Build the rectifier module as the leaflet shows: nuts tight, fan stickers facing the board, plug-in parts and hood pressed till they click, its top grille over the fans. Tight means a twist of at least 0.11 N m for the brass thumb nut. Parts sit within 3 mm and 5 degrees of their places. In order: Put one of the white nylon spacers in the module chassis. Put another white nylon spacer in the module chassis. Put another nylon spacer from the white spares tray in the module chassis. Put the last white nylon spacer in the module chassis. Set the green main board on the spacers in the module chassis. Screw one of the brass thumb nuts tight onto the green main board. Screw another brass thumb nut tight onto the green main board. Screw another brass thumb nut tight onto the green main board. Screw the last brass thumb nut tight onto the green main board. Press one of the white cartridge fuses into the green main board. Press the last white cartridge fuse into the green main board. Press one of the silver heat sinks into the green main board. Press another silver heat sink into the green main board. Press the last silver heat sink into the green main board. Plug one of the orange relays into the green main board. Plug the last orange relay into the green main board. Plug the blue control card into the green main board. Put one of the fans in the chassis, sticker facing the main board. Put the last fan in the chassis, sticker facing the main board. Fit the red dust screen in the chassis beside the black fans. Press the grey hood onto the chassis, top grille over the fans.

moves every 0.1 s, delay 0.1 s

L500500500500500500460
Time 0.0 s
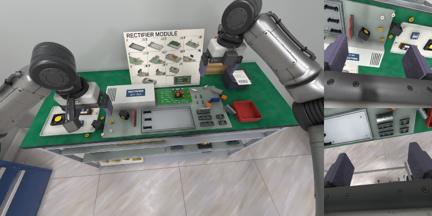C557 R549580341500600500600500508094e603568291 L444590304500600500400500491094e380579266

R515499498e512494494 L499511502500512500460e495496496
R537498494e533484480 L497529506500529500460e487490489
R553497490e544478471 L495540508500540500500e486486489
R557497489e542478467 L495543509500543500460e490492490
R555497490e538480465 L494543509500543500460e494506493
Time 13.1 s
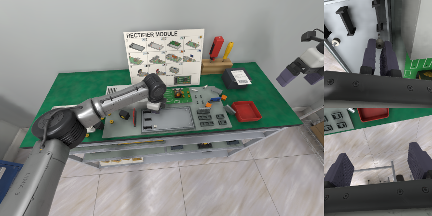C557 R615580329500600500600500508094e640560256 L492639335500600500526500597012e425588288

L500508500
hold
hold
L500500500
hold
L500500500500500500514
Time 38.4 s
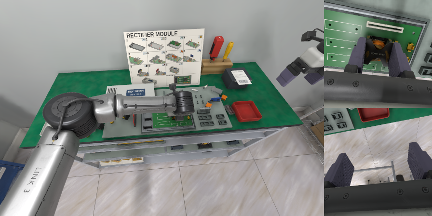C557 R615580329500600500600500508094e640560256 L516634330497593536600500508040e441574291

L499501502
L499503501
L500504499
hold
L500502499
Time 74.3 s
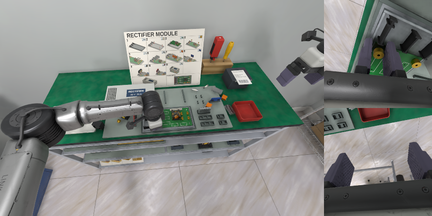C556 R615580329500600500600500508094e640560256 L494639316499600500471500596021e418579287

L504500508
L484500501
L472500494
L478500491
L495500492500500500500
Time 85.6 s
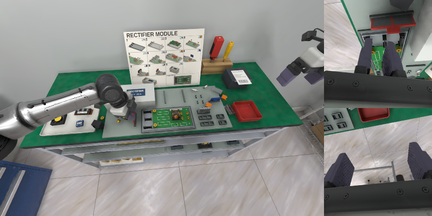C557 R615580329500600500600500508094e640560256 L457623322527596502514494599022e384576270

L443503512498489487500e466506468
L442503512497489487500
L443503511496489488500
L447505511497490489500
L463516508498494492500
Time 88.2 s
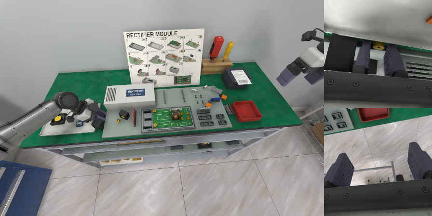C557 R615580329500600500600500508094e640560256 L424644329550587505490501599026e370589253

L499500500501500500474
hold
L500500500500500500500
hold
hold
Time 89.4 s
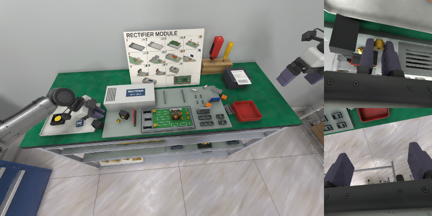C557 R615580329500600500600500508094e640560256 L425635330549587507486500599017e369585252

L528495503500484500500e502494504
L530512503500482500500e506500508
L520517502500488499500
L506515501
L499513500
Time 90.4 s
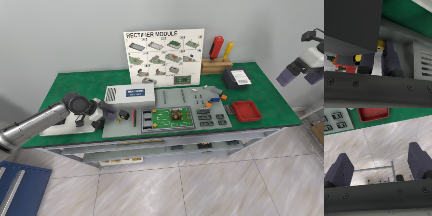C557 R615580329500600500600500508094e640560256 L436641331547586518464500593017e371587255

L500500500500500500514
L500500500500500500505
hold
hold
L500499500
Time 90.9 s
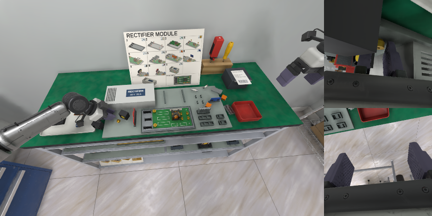C557 R615580329500600500600500508094e640560256 L436641331547587518464500593022e371587255

L500493500
L500484500500500500510
L500472501
L500464500499500502500
L499468499495499510500e504475510
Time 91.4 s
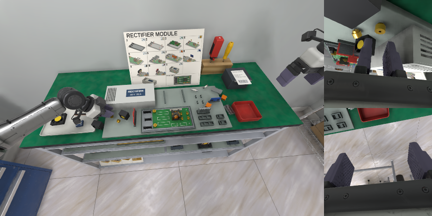C557 R615580329500600500600500508094e640560256 L436628331544588517464500593023e370583255

L498478499491498520500
L498489499487496530500
L497499498486495534500
L498513499491497523500
L499525499496499509500
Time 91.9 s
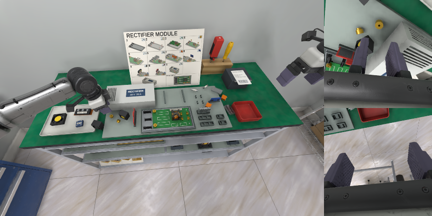C556 R615580329500600500600500508094e640560256 L435626330502600501458500591032e381571267

L499520498
L500507500
hold
L500500501
L499502500
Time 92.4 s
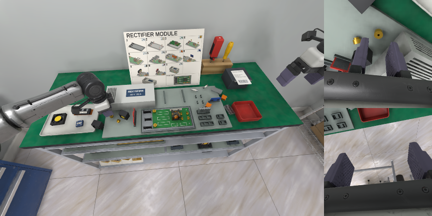C557 R615580329500600500600500508094e640560256 L435631330500600500458500591032e382574268

L499514500
L500525502e504509503
L501526501e504507503
L501519500e503508502
L500510500
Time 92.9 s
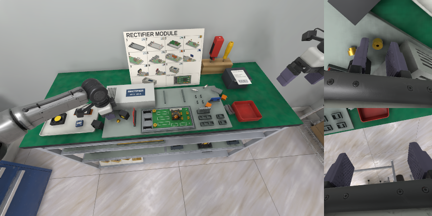C557 R615580329500600500600500508094e640560256 L435642330500600499458501591032e383578269

hold
hold
L500500500500500500468
hold
hold
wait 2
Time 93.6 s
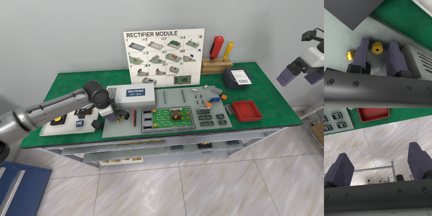C557 R615580329500600500600500508094e640560256 L435642331500600500458500591025e383578269

hold
hold
hold
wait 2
L500482500
L500463500
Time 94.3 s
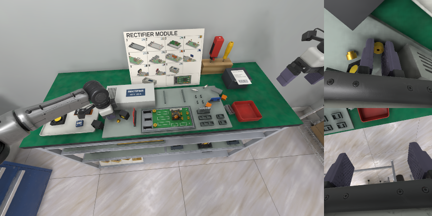C557 R615580329500600500600500508094e640560256 L435639330500600499458501591017e383577269

L502456501501498500500
L509460501500495500500
L529473503500484500500e516485513
L550487505500472500500e530491523
L560496506500467500500e539495527
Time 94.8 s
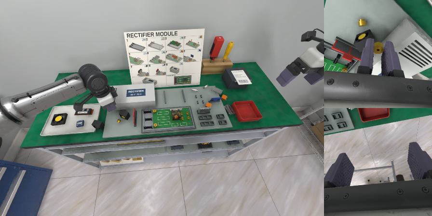C557 R615581329500600500600500508094e640560256 L447623332500600500437500578017e389570274

L561498505500466500500
L559497505500466500500
L560497505500465500500
L561499506500465500500
L561498506501466499500e550499516
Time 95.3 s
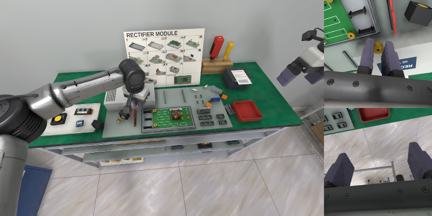C557 R615580329500600500600500508094e640560256 L483621335499600499402500517017e414569287

L560498505501466499500e554496514
L559498505500465500500
L560498505500465500500
L560498505501466500500
L560498506501466500500
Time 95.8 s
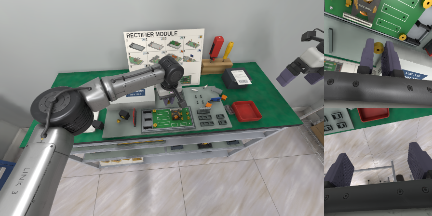C557 R615580329500600500600500508094e640560256 L513620337500600499409499459017e446569291

L556501505501468500500e565501493
L540516503501477500500
L521530502501488499500
L506536502501495499500
L500532501
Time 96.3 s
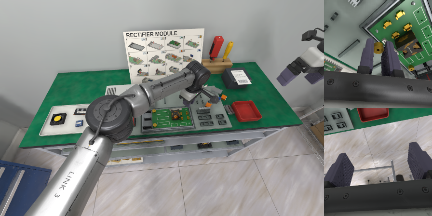C557 R615580329500600500600500508094e640560256 L532630339500600500429500430017e468575288

L499519501500500500500
hold
hold
hold
L500504501
L500507501
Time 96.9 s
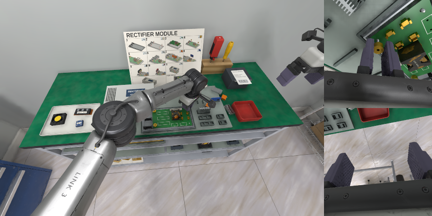C557 R615580329500600500600500508094e640560256 L531635339500600500429500430017e469579287

L500508500
L500506500
L500503500
hold
hold
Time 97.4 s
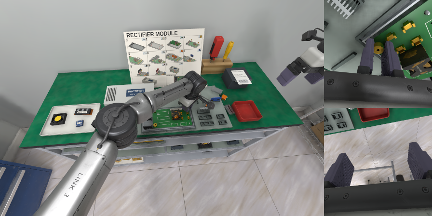C557 R615580329500600500600500508094e640560256 L531638339500600500429500430017e469580287

L500500500500519500500
L500500500500539500500e500497500
L501500500500545500500
L500500500500542500514
L500500500500527500504
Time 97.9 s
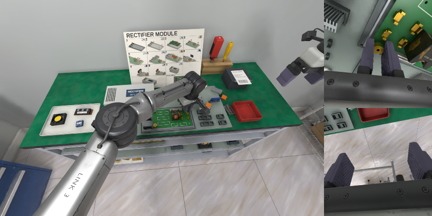C557 R615580329500600500600500508094e640560256 L531638339500600500403500476017e470580287

L500501501
L497502507
L494503510
L497501495
L499501478
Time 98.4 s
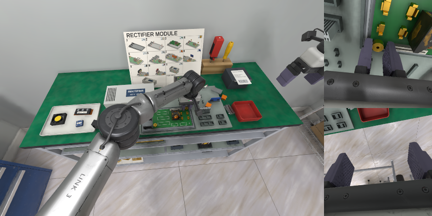C557 R615580329500600500600500508094e640560256 L531639341500600500400500492021e469581287

L503501480
L507501495
L506501514
L501500527
L496499521
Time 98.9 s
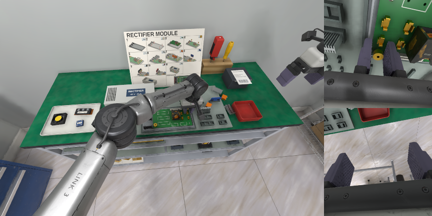C557 R615580329500600500600500508094e640560256 L532639341500600499400500491021e474582286

L493499505
L495500486e474494509
L499500473e470493509
L504501479e487496504
L507501494
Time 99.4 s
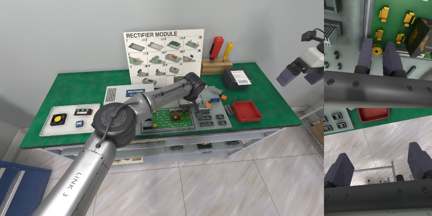C556 R615580329500600500600500508094e640560256 L531639336500600500400500491021e466580288

L506500515
L501499528
L496499521
L494499505
L495500486
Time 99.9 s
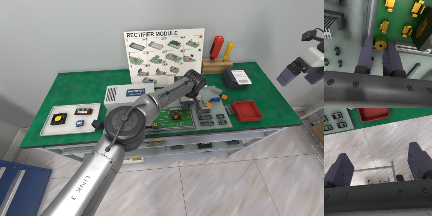C557 R615580329500600500600500508094e640560256 L531639343500600500400500491021e473581286

L499500473
L504501479
L507501494
L506500515
L501499528
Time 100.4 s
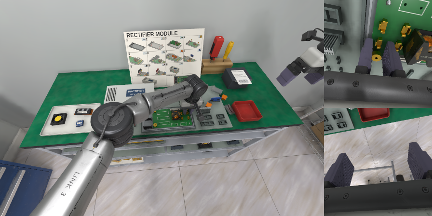C557 R615580329500600500600500508094e640560256 L532639336500600500400500491022e470581287

L496499521
L494499505
L495500486e473494508
L498501473
L504501479
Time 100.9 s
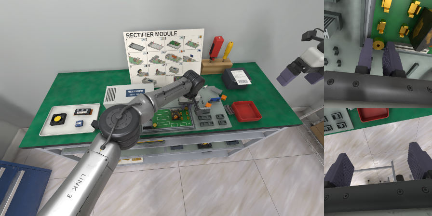C556 R615580329500600500600500508094e640560256 L531639339500600500400500491022e466580288

L507501495
L505500514
L500499527
L497499521
L494499505
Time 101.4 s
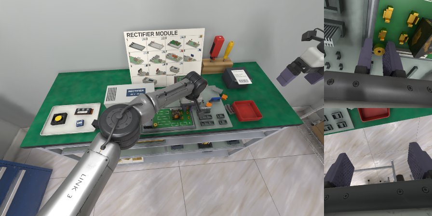C557 R615580329500600500600500508094e640560256 L531639343500600500400500491021e474581285

L495500486
L498500474
L504501479
L507501494
L505500514
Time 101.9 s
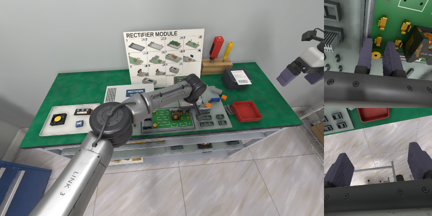C557 R615580329500600500600500508094e640560256 L532639336500600500400500491021e467581288

L501499528
L496499522
L494500505
L495500486e474494508
L499500473e471492509
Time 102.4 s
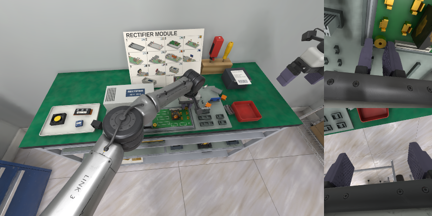C557 R615580329500600500600500508094e640560256 L530639342500600500400500491021e469581287

L504501479
L507500495
L505500515
L501500528
L497499521
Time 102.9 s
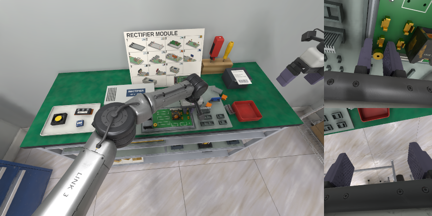C557 R615580329500600500600500508094e640560256 L532639340500600500400500491021e474581286

L494499505
L495500486
L499501473
L504500479
L507500494
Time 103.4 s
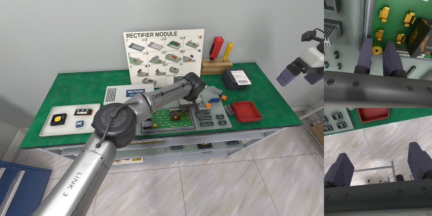C556 R615580329500600500600500508094e640560256 L531639336500600500400500491021e466581288

L506500515
L501500528
L496500521
L494500504
L495500486e475494509
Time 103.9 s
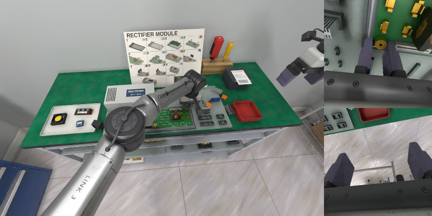C557 R615580329500600500600500508094e640560256 L531639343500600500400500491021e473582286

L499500474
L504500479
L507500494
L506500514
L501500528
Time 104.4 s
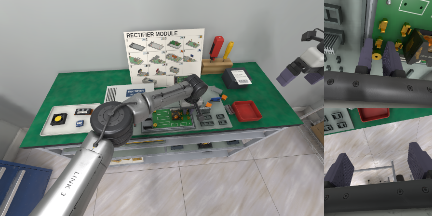C557 R615580329500600500600500508094e640560256 L532639338500600500400500491022e470580287

L496500522
L493500508
L493500502
hold
hold
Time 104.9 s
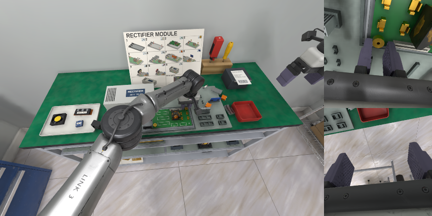C557 R615580329500600500600500508094e640560256 L530639343500600500400500491022e472581286

hold
L499500485
L501500472
L503501478
L507501494
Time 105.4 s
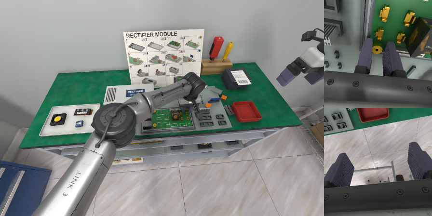C556 R615580329500600500600500508094e640560256 L531639336500600500400500491022e466581288

L506501513
L501500527500497500500
L500499519501481500500
L500498503501464500500e498496501
L500499494501456499500
